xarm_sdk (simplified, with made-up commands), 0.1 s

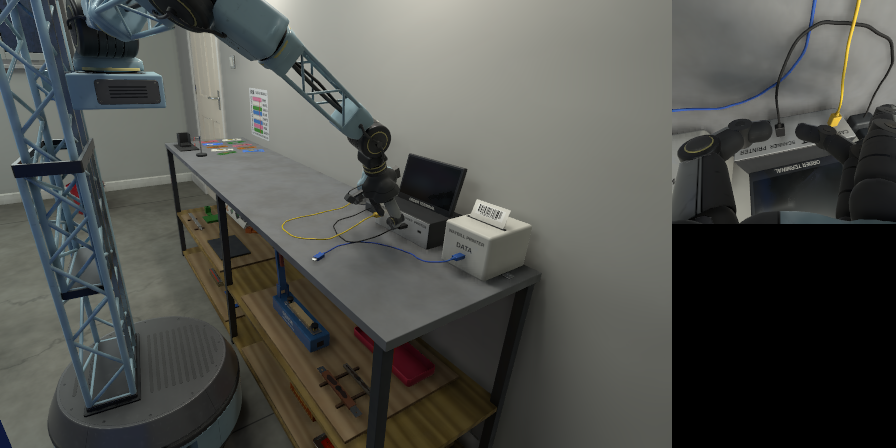R 695 -392 81, 39 21 -90, -2 98 21, 28, tips 0 -27 158, 30 119 162, 0 24 160, -30 125 157. Camera 109 -1228 480, 42 82 -38, 90 -44 2
arm.set_servo_cartesian([694.8, -391.9, 81.2, 166.5, 22.9, 176.1])
arm.set_gripper_position(154)
arm.move_thumb(0.0, -26.7, 157.8)
arm.move_index(30.3, 119.4, 161.7)
arm.move_middle(0.0, 24.3, 159.8)
arm.move_ring(-30.3, 124.7, 157.0)

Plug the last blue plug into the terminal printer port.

arm.set_servo_cartesian([680.5, -389.9, 85.3, 167.1, 22.4, 167.3])
arm.set_gripper_position(152)
arm.move_thumb(0.0, -26.3, 157.8)
arm.move_index(30.3, 122.7, 158.4)
arm.move_middle(0.0, 24.8, 159.8)
arm.move_ring(-30.3, 125.0, 157.1)
